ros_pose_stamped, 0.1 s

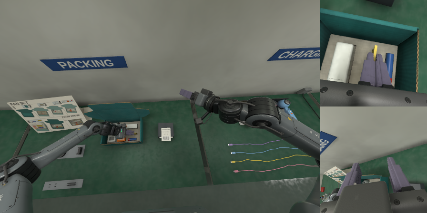R 502 -153 450, 71 50 -50, 12 -78 -61, 54. L 405 200 77, 0 -61 -79, -100 0 0, 4. Base. Camera 222 -4 898, 44 -3 -90, -6 -100 0
right_pose: {position: {x: 0.5019, y: -0.1532, z: 0.4504}, orientation: {x: -0.863, y: 0.073, z: -0.384, w: 0.320}}
right_gripper: {position: 0.0545}
left_pose: {position: {x: 0.4052, y: 0.1999, z: 0.0774}, orientation: {x: 0.670, y: -0.668, z: 0.230, w: 0.228}}
left_gripper: {position: 0.0044}
base: {forward: 0.0000, left: 0.0000, turn_left: 0.000}

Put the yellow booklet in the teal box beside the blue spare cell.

right_pose: {position: {x: 0.5021, y: -0.1531, z: 0.4504}, orientation: {x: -0.863, y: 0.073, z: -0.384, w: 0.320}}
left_pose: {position: {x: 0.4053, y: 0.2009, z: 0.0683}, orientation: {x: 0.669, y: -0.668, z: 0.232, w: 0.229}}
left_gripper: {position: 0.0057}
base: {forward: 0.0001, left: 0.0000, turn_left: 0.000}
